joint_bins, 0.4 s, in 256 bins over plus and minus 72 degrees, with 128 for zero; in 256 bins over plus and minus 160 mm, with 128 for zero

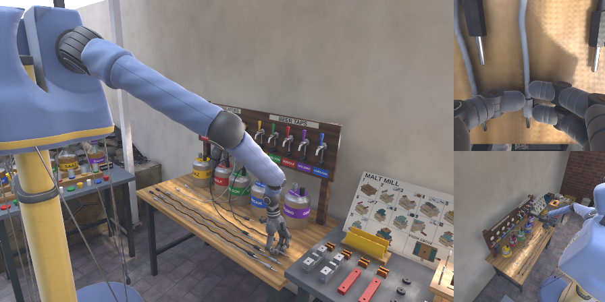R joints 50 55 -89 67 -49 -21 94, 681 -670 8, 6 -21 -98, 100 8 4, 5, tips 0 -17 159, 15 8 160, -15 14 159. Torso joints 938. Base. Camera -210 -1355 845, 61 73 -31, 77 -63 2

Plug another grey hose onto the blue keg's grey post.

128 129 128 129 128 128 128 0 128 131 126 128 126 126 128 125 127 128 128 128 128
